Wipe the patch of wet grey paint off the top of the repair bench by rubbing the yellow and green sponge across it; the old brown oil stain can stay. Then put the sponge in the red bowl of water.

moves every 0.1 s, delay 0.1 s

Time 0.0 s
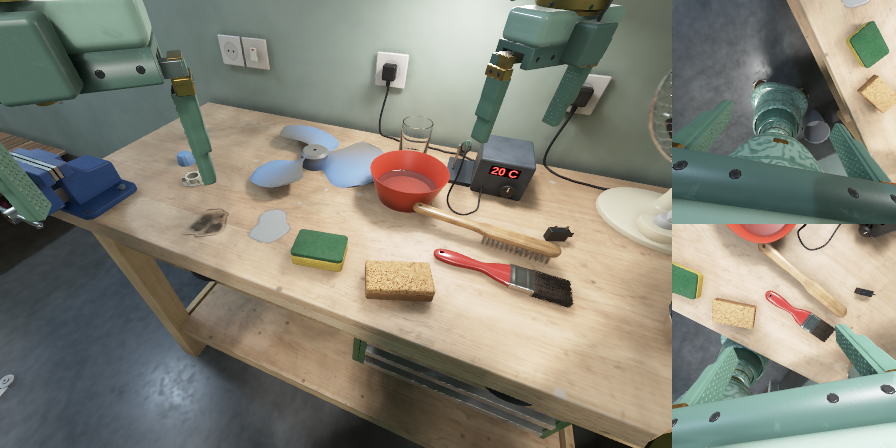C543 R561544344501600500592499539110e606486287 L462537300500600499592500538110e406498257

hold
R501499499 L500500499
R503499499500500501500
R507499499501500502500
R512499499501500504500
R516499498501499506500
R519501498502499507500
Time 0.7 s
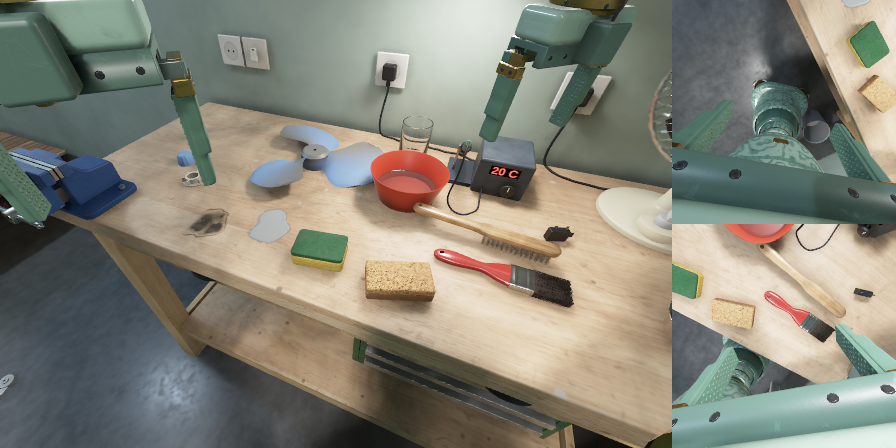C543 R565544344496600501592503539110e612490285 L462537300500600499592500538110e406498257

R520503498502498508500
R518506497502497510500
R515510497503495511500
R510513497503492512500
R502516498503490513500
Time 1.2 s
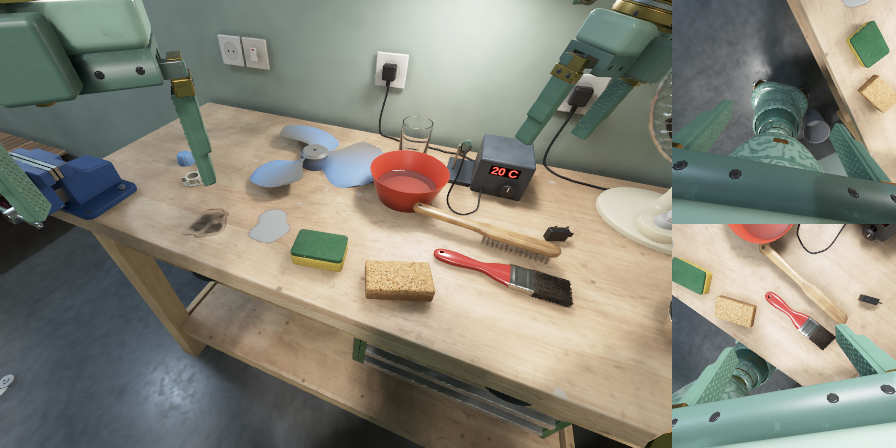C543 R574548343477597505587518546110e627509280 L462537300500600499592500538110e406498257

R493517500504487513500 L500499500
R482517501505484513500e509554513
R471515502506481513500e501555522
R461513504507479512500e492552530
R454515506504481511500e482546536
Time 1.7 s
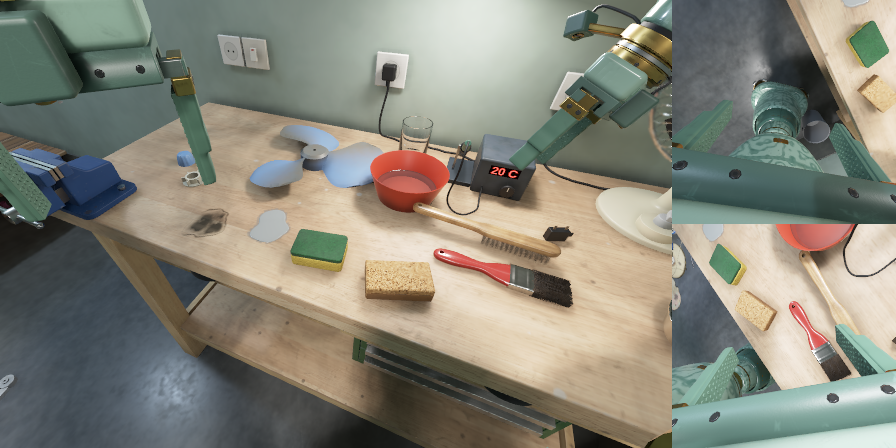C543 R565556344452588502562533571110e629537289 L462537300500600499592500538110e406498257

R447518507500484508500e473538541
R443519507496486504500e465528544
R440519505495488500500e459518544
R440517502496488496500e455507542
R441513499498489492500e452497539
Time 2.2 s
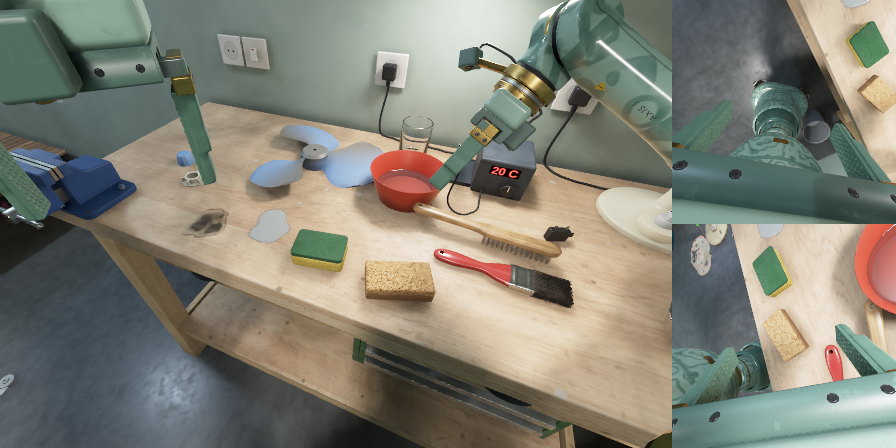C543 R535567347447583483536540584110e609551313 L462537300500600499592500538110e406498256

R444509497501489489500e451489535
R450506495504490488500e452482529
R457504495506491487500e454477523
R464501496508492486500e458473517
R471500497509494486500e461472512
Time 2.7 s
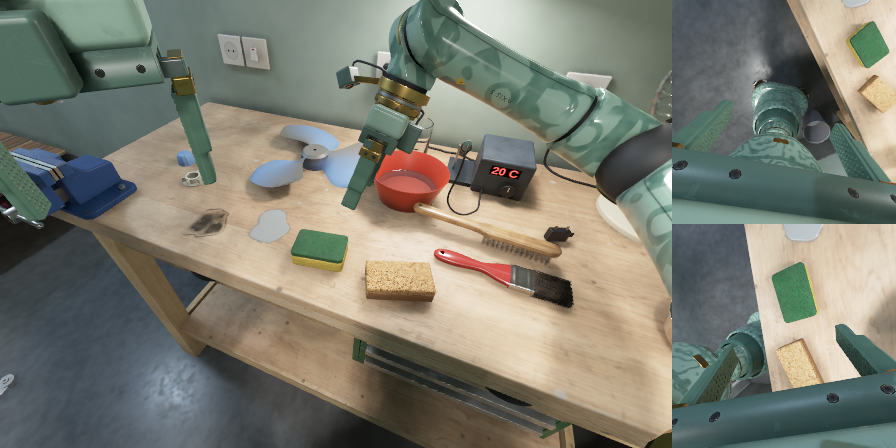C543 R507571345471593479526529592110e583540328 L462537300500600499592500538110e406498257

R477499500510495486500e464474508
R483497501510496488500e470474504
R487496502509497490500e477477501
R491496502508498492500e481482500
R494497502506499494500e487486499
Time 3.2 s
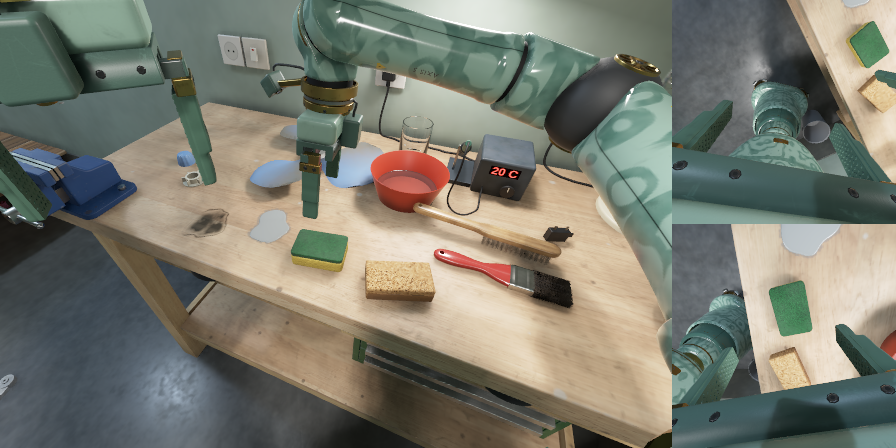C543 R497570345495600495522507597110e567527330 L462537300500600499592500538110e406498257

R497497501504499496500
R499498500502500498500
hold
hold
R500503500 L500502500
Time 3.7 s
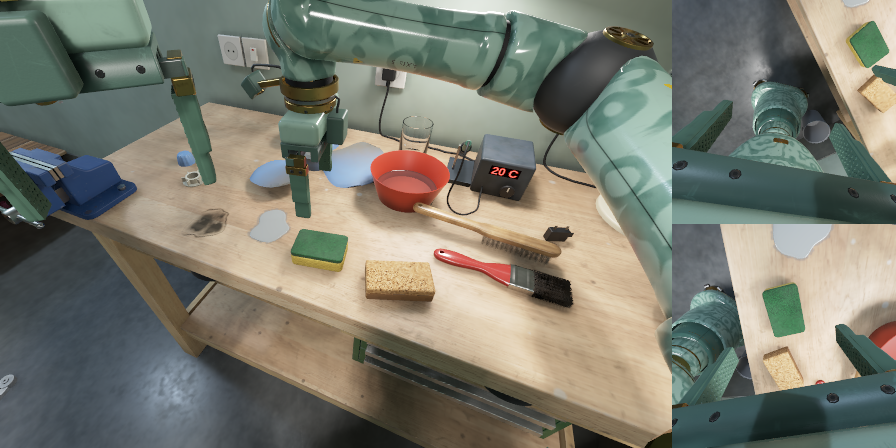C543 R495570346500600500522500598110e564525329 L462537300500600499592500538110e406498257

R500510500e501503502 L500510500e499505500
R500518501e501508504 L500518501e498512501
R500524501e501515506 L499524502499500500500e497518503
R500526501e502518506 L499526501e495521505
R500523499e501516506 L500523499e495520505
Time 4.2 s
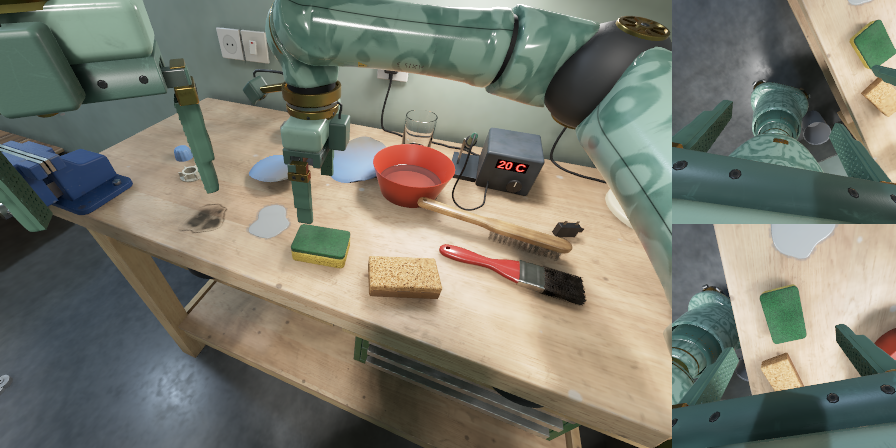C543 R497571343500600499522501598110e567523328 L463538297500600498592501538110e406497255

R500520498e501514505 L501520498501500500500e495518504
R501515498e501512505 L501516498e496516503
R501507499e501507503 L501508498e499512501
L501501497
hold
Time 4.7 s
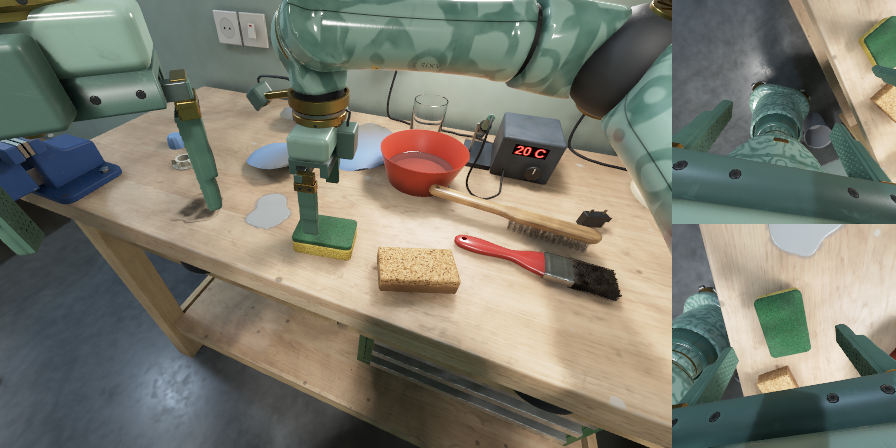C543 R499569337500600499522501598110e570517325 L466536292500600499592500538110e407493251

R501498498
hold
R500501500 L500501501500500500500
R500506500501500500486
R501515499
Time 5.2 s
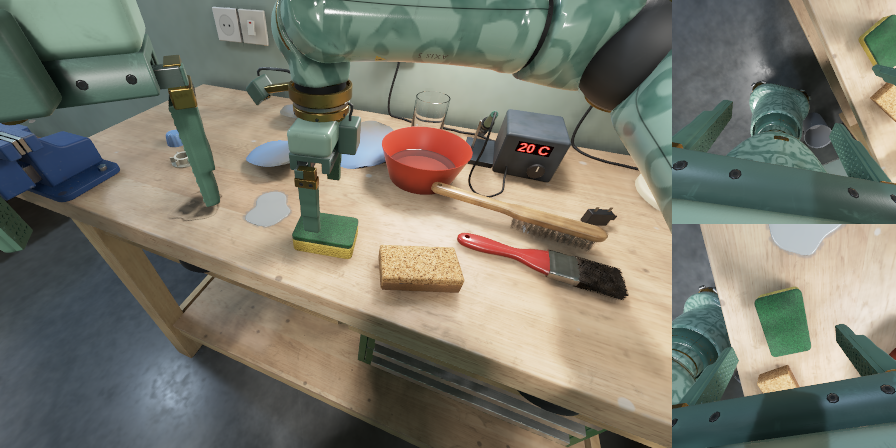C543 R499569337500600500522500598110e570517325 L466535291500600499592500538110e407493251

R501524499 L500500499
R501529500
R502530500
R502527499500499500500
R501518499
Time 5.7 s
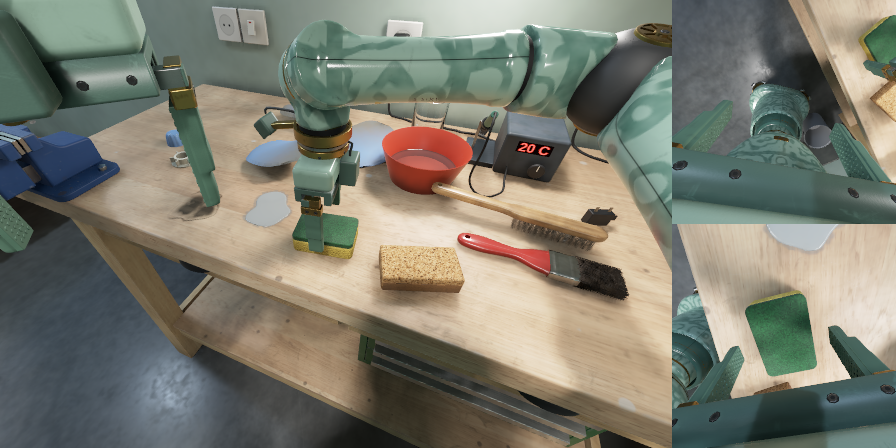C543 R500583337500600500521500598096e571526327 L466536291500600499592500538110e407493251

R500508499
hold
hold
R501499500500500500460
R501499500500500500460
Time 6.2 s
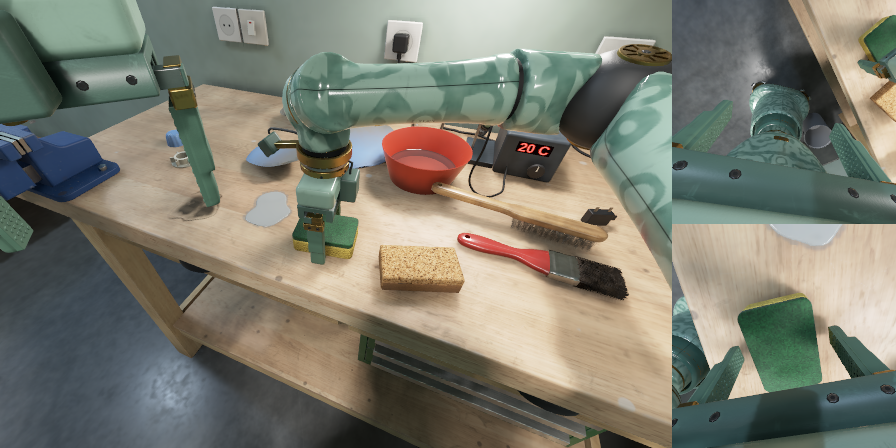C543 R500586337500600500521500598096e571528327 L466536292500600499592500538110e407493251

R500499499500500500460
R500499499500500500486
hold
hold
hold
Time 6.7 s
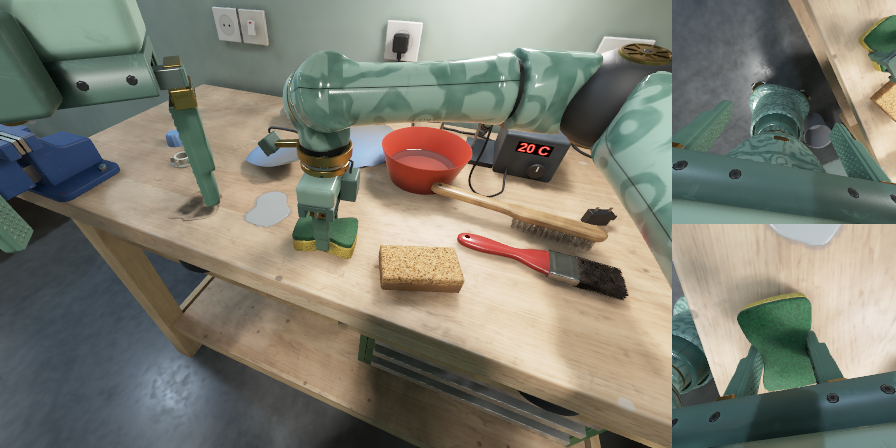C543 R500586337500600500521500598046e571527327 L466536292500600499592500538110e407493251

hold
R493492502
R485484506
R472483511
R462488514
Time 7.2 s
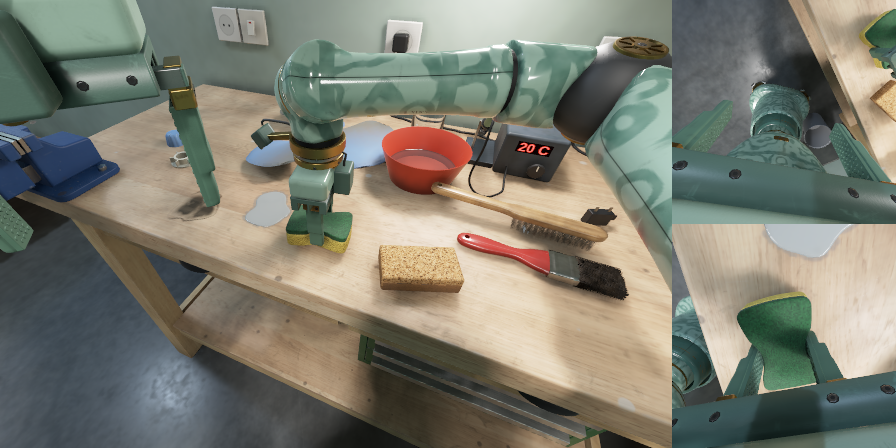C543 R495582339500600500521500598052e564525328 L466536292500600499592500538110e407493251

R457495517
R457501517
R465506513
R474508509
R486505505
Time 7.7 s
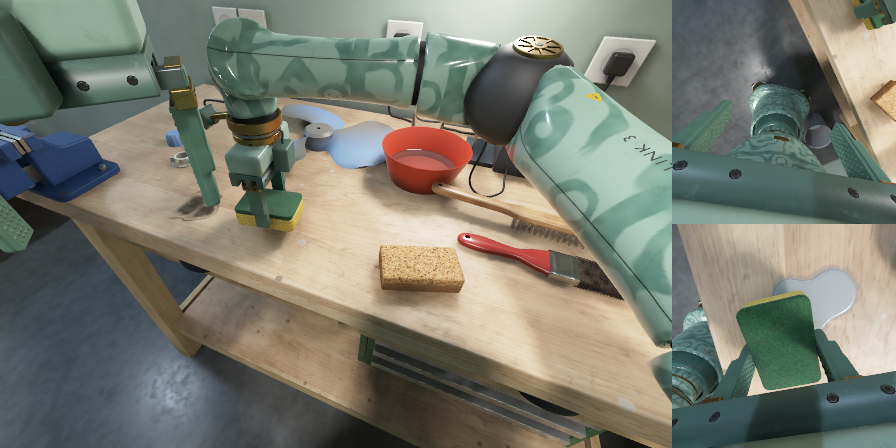C543 R475582348501600500521500598064e541527325 L466536292500600499592500538110e407493251

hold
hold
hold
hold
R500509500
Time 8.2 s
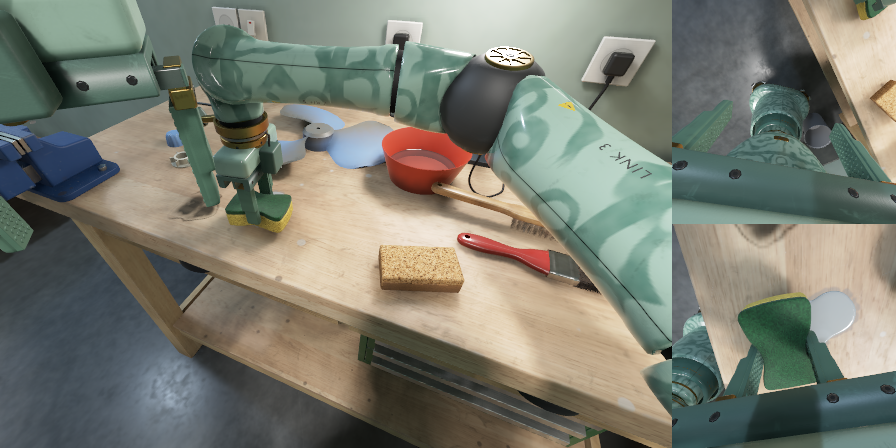C543 R472582349500600501521499598046e540528325 L466536291500600499592500538110e407493251

R500516500
R501514500
R501507501
R502505506
R503504512
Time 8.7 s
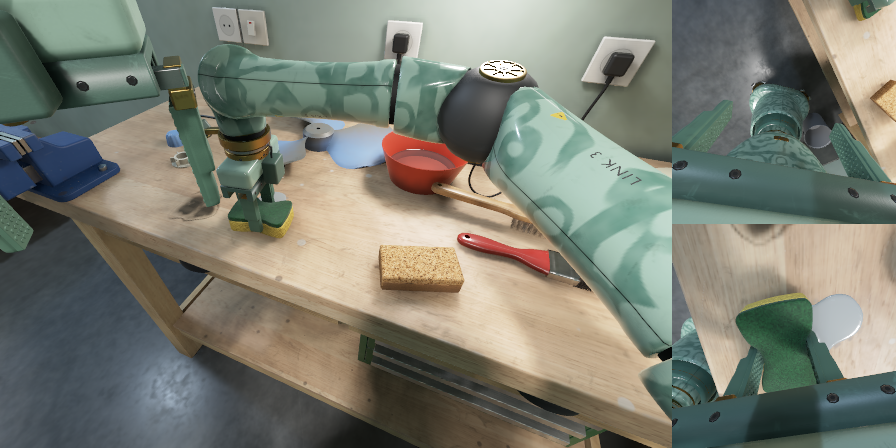C543 R472587349500600501521499598046e540531326 L466536292500600499592500538110e407494251

R504503515
R505503516
R505502517
R505501516
R504493513
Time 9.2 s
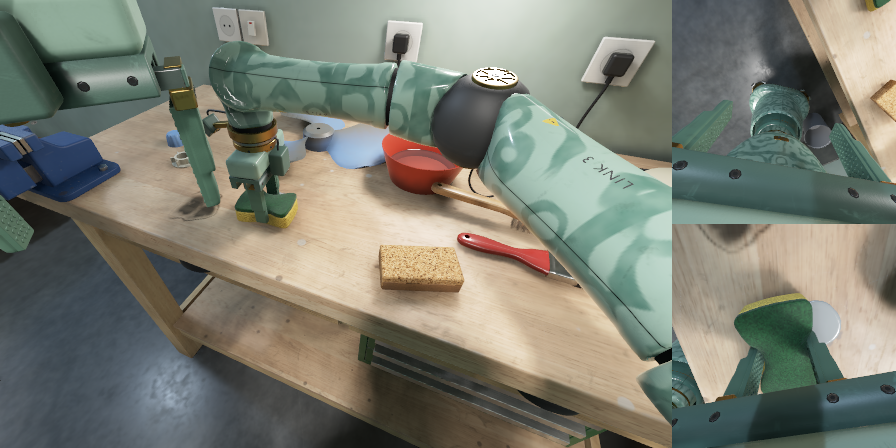C543 R474587357500600500521500598046e538532326 L466536292500600499592500538110e407493251

R503486511
R504488518500500500500
R506495525
R505506518
R502513507
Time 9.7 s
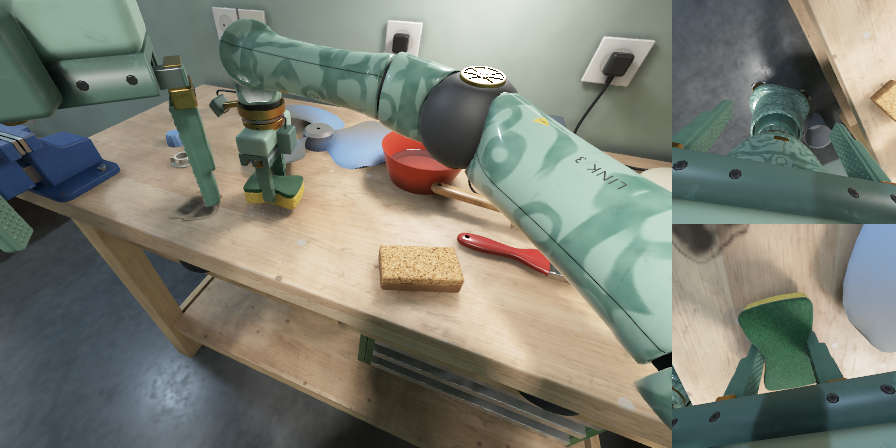C543 R476584367500600500521500598046e534533324 L466536291500600499592500538110e407493251

R500511502
R499506500
R496505497
R493504494
R491503487
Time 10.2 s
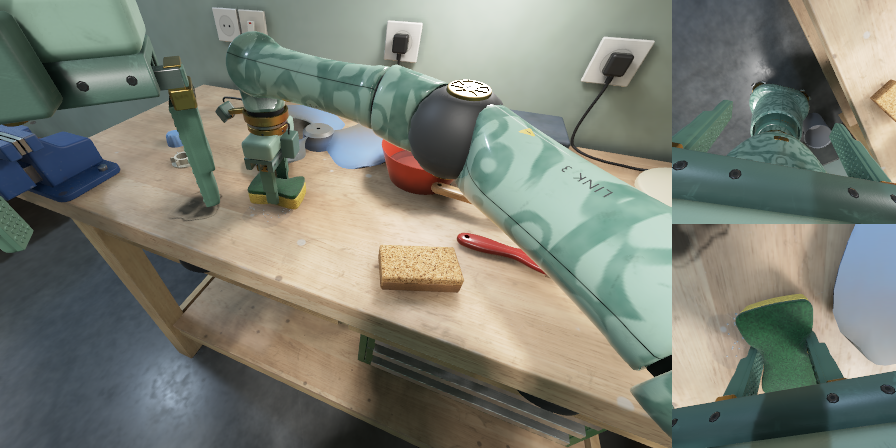C543 R475587367500600500521500598046e532534323 L466536292500600499592500538110e407493251

R490502479500500500500
R491502474
R493502472
R495502473e510494501
R497502475
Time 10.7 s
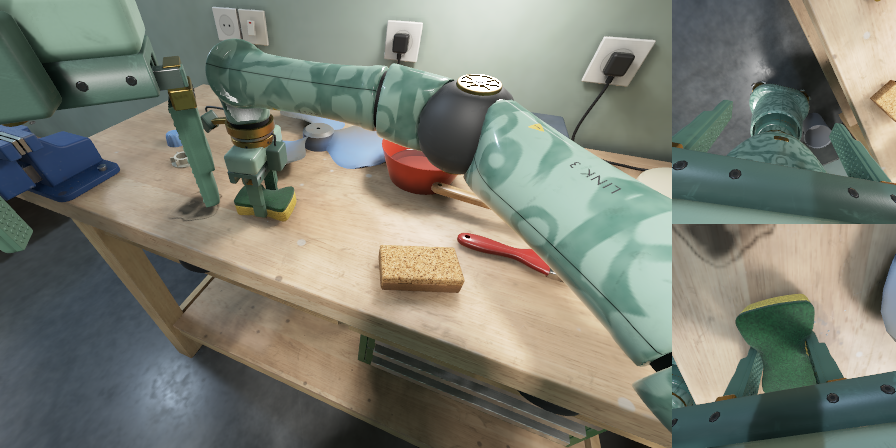C543 R471588356500600501521499598046e537532325 L465536292500600499592500538110e407493251

R501502479
R504502486
R507502495
R509502502
R510502510
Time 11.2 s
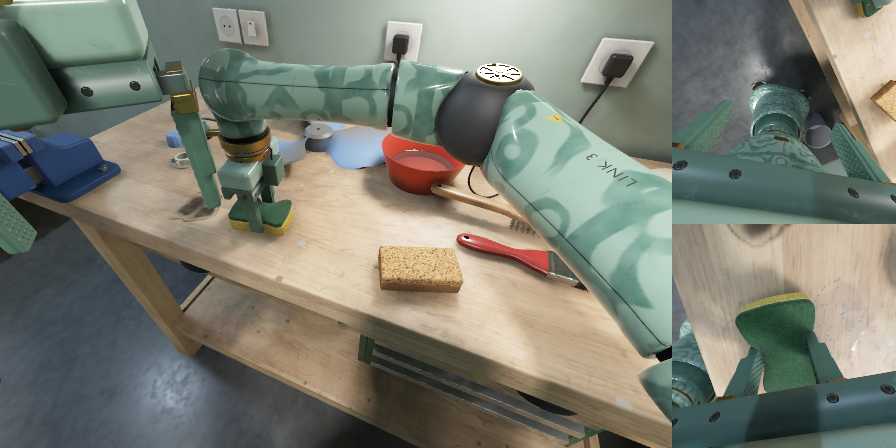C543 R473588350500600501521499598046e541531326 L465536292500600499592500538110e407494251

R510502519
R509502525
R508502526
R506502525
R504502524
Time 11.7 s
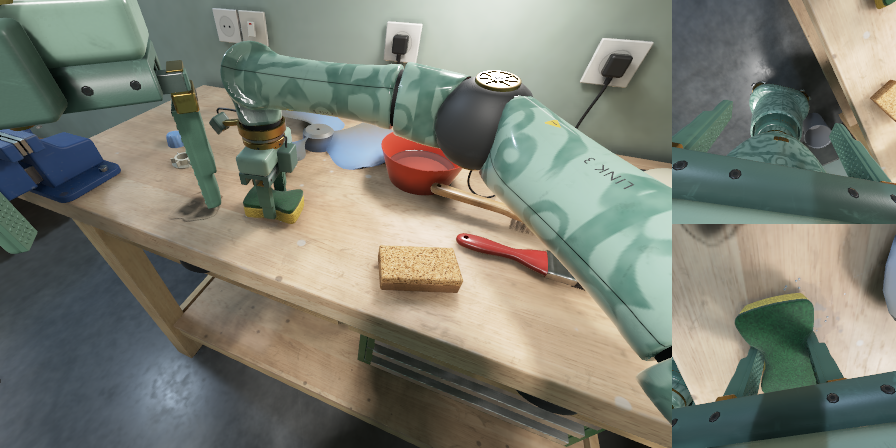C543 R477588361500600500521500598046e539534326 L465536292500600499593500538110e407494251

R500502519
R497502512
R494502504
R492502497
R491502488
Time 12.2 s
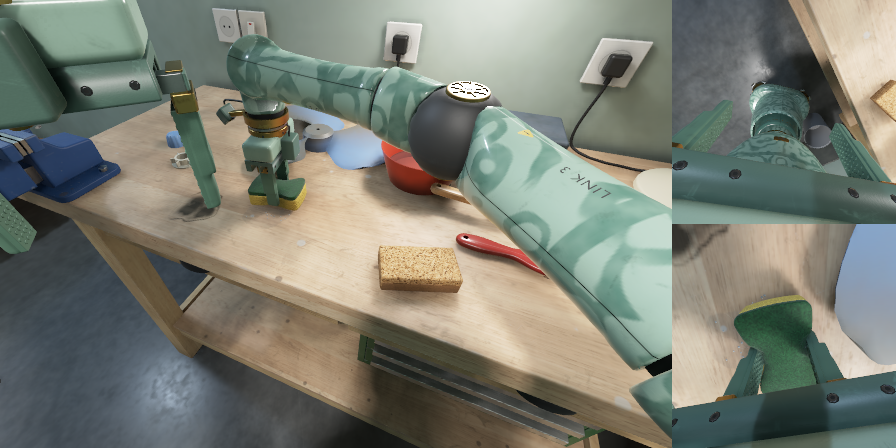C543 R475588367500600500521500598046e532535323 L465536292500600499592500538110e407494251

R491502480
R492501475
R492501472
R494502472
R497502475
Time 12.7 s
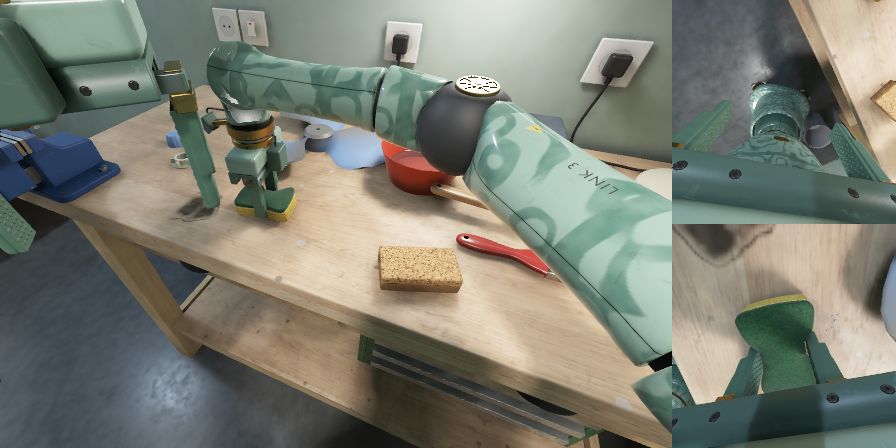C543 R471588356500600501521499598046e537533325 L465536292500600499592500538110e407494251

R501501480
R504502486
R503502492
hold
R501502497
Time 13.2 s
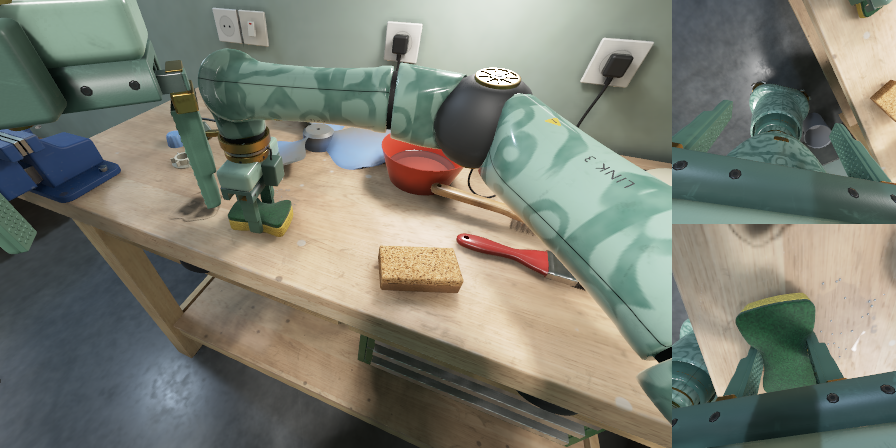C543 R472588349500600501521499598046e540532326 L465536292500600499592500538110e407494251

hold
hold
hold
hold
hold
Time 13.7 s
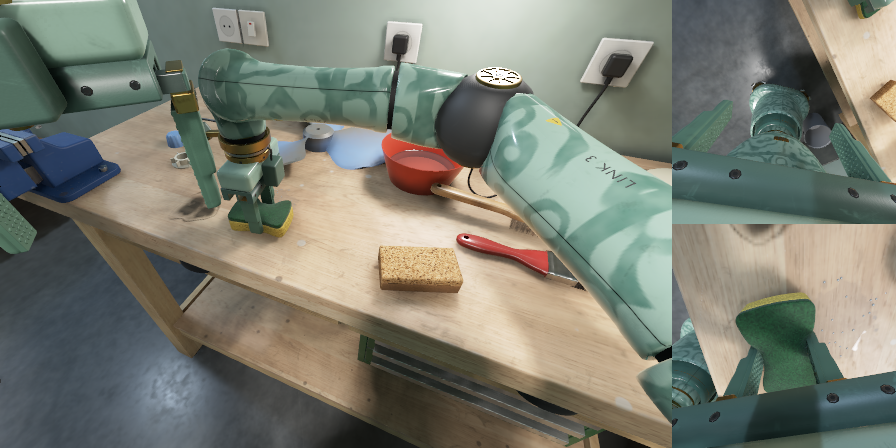C543 R472588349500600501521499598046e540532326 L465536292500600499592500538110e407494251

R502489499
R507476501
R518468507
R529467513
R538472517
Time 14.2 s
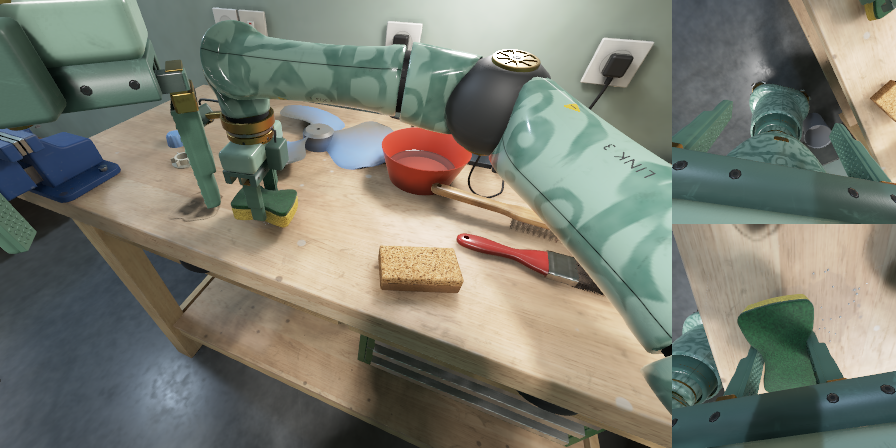C543 R477578351500600500521500598046e546526326 L465536292500600499592500538110e407494251

R542479519500500500500
R544482520
R545483521
R545483521
R545484521
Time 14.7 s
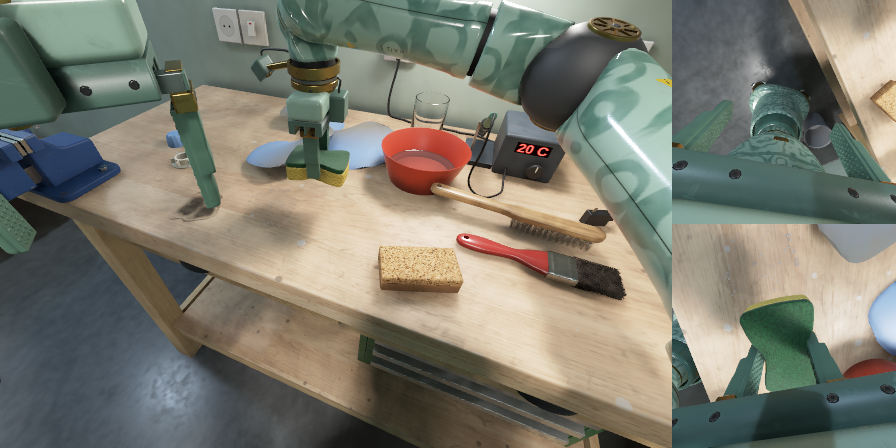C543 R501567363500600500521500598046e564522327 L465536292500600499592500538110e407494251

R546489521
R547494521
R547498522
R547501522
R547502521
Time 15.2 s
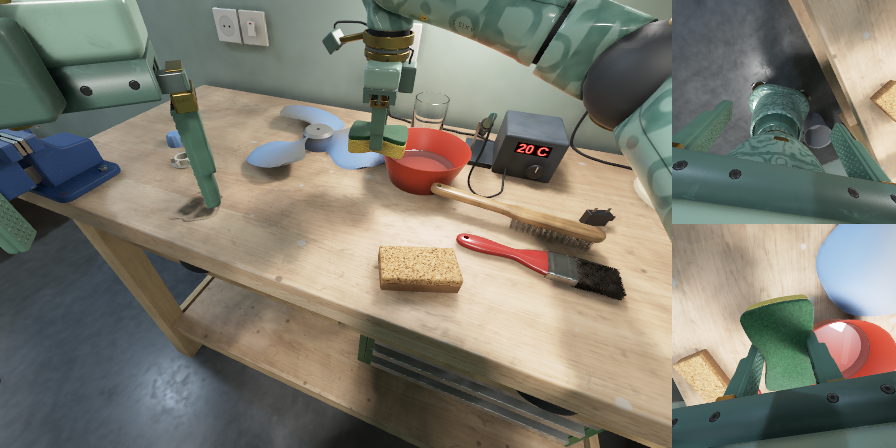C543 R526563375500600500521500598046e578523325 L465536292500600499592500538110e407494251

R546502520
R539502517
R529501513
R515500507
hold
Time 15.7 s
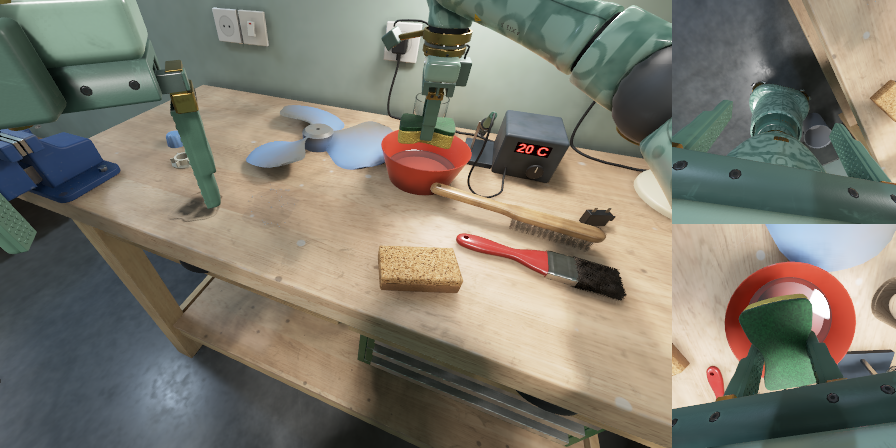C543 R546564384500600500521500598046e583526324 L465536292500600499592500538110e407494251

hold
hold
hold
hold
hold
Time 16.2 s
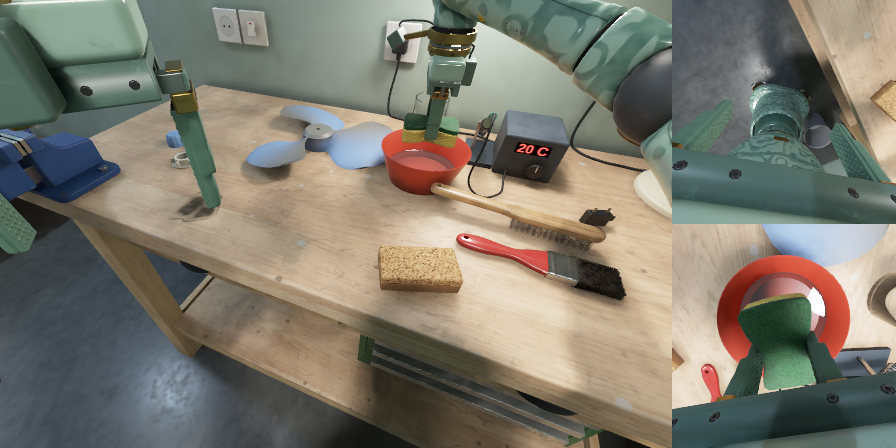C543 R547564385500600500521500598046e583526324 L465536292500600499592500538110e407494251

R500499499
hold
R500499499
hold
R500500499
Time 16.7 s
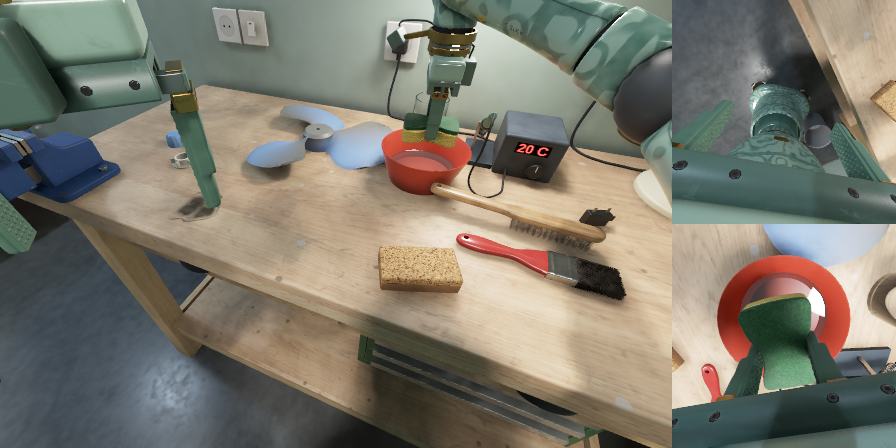C543 R547564384500600500521500598046e583525324 L465536292500600499592500538110e407494251

R500507499
R500515500e503504500
R500522500
R500525500
R500527500
